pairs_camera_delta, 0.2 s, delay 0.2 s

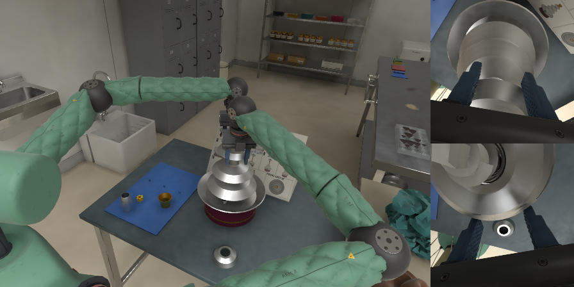R 76 61 997, -3 79 61, 100 0 6, 55. L 70 -10 1112, -2 89 46, 100 0 6, 54. Base. Camera 885, 3 -84 -54

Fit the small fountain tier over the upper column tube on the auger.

R: position x=+0 y=+7 z=+7 rotation rx=+0.5 ry=+0.1 rz=+0.1 grip=-1 | L: position x=+1 y=+10 z=+1 rotation rx=-0.5 ry=+0.0 rz=-0.1 grip=-1 | base forward=+0 left=+0 turn_left=+0.0
